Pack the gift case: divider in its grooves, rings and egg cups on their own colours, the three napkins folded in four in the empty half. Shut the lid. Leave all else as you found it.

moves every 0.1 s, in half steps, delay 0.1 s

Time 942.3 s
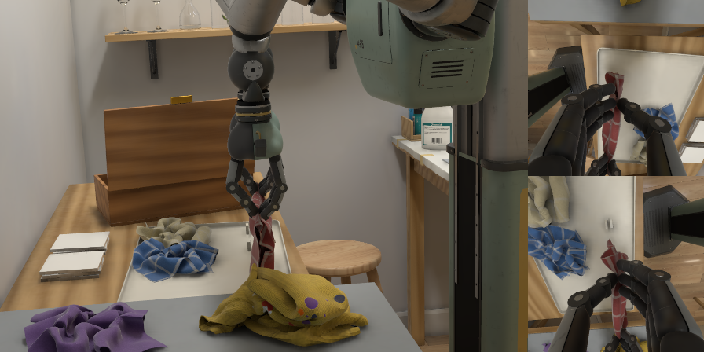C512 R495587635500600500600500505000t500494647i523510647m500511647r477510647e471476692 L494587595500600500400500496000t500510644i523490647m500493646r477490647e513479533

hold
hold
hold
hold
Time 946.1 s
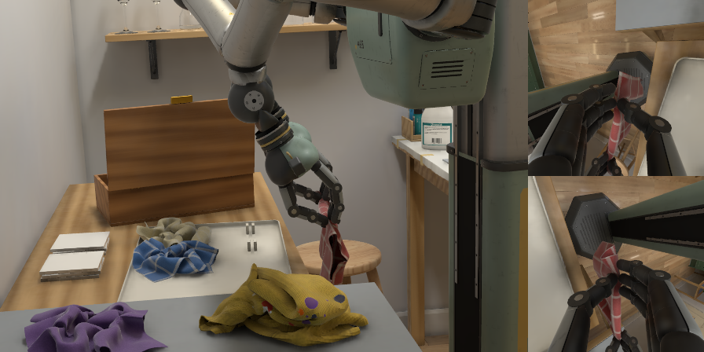C512 R523592635550586502586450504000t500494647i523510647m500511647r477510647e466494697 L522592595550587502413550496000t500511645i523490647m500493645r477490647e509489534

hold
hold
hold
hold
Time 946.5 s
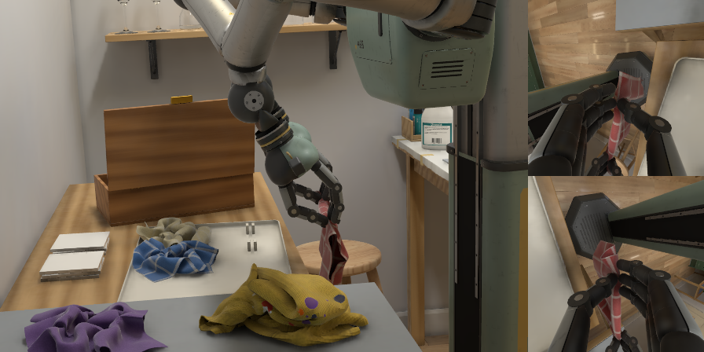C512 R523592635550586502586450504000t500494647i523510647m500511647r477510647e466494697 L522592595550587502413550496000t500511645i523490647m500493645r477490647e509489534

hold
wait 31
R502506504 L503508501
R504516503 L505516502
R504528500 L505528502
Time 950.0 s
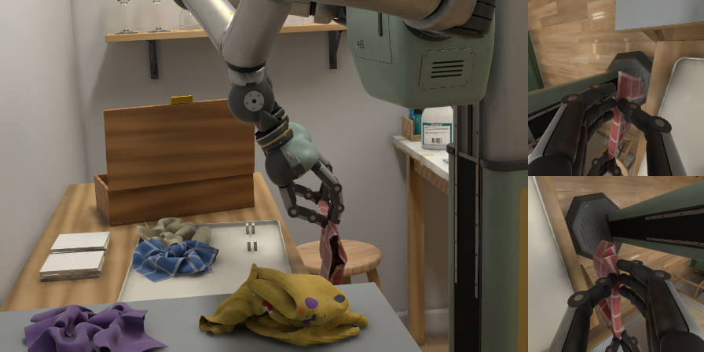C512 R523593635550587502586450504000t500494647i523510647m500511647r477510647e466494697 L523592595550587502413550496000t500511645i523490647m500493645r477490647e509490534

R503536501 L503534501
R491532500499500503500 L491530500501500502500
R475520500499500507500 L475520500501500506500
R464510501499500507500 L463512499499500507500
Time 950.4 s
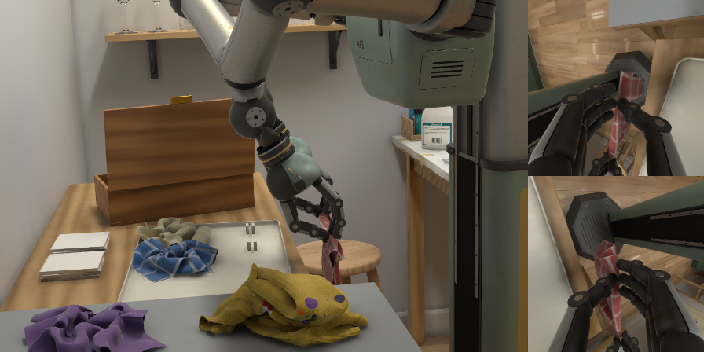C512 R523600635550587502587450504000t500494647i523510647m500511647r477510647e466499695 L522599595550587502413550496000t500511645i523490647m500493645r477490647e508494535

R457506500500500509500 L459508499498500510500e492494518
R453506500498500510500 L454506500498500510500e491488514
R453506498498500510500 L452506499498500510500
R456506499499500512500 L456506499498500510500
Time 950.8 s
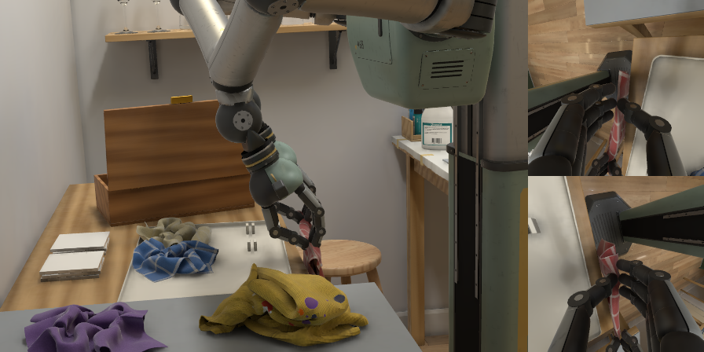C512 R513602635544590502590456504000t500494647i523510647m500511647r477510647e466497695 L513601595544590502410544496000t500511645i523490647m500494645r477490647e506493538

R459508499499500512500 L459508499499500512500
R463510499500500513500 L463510499500500513500
R463510499500500516500 L465512498500500516500
R465512498500500516500e502490490 L465512498500500516500
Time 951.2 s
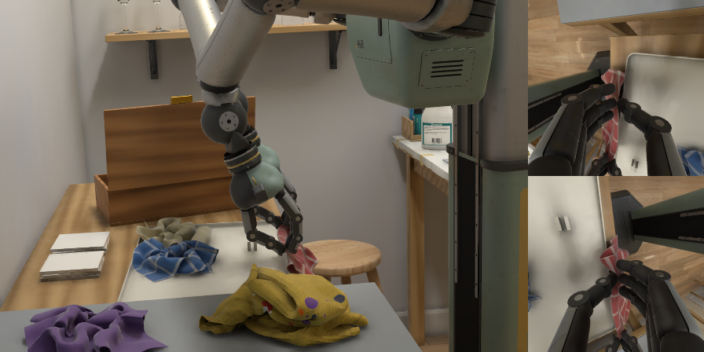C512 R504604635537593502593463504000t500494647i523510647m500511647r477510647e466495695 L503603594537593502407537495000t500511645i523490647m500494645r477490647e505493539

R466512500500500516500e502490490 L466512500500500516500
R466512500500500516500e502496490 L466512500500500516500
R465512498500500516500e499496494 L466512500500500516500
R468512499499500514500e501498493 L468514499500500516500
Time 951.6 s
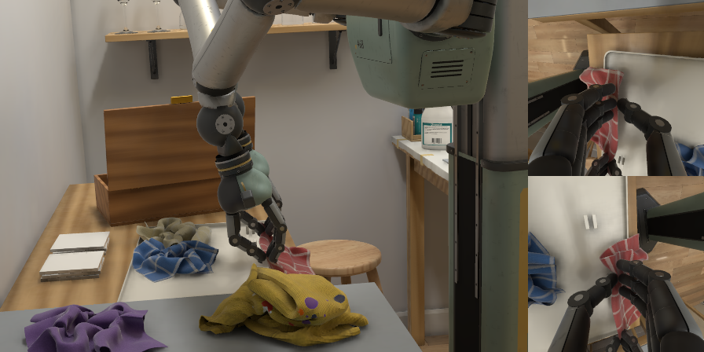C512 R496607634525597501597475504000t500494647i523510647m500511647r477510647e466494693 L495606594526597501403526495000t500511645i523490647m500494645r477490647e505493540

R468512499499500514500 L470514498499500514500
R472514499499500514500 L472514499498500513500
R475514500499500512500 L473514501499500512500
R475516500498500510500 L475514500499500512500
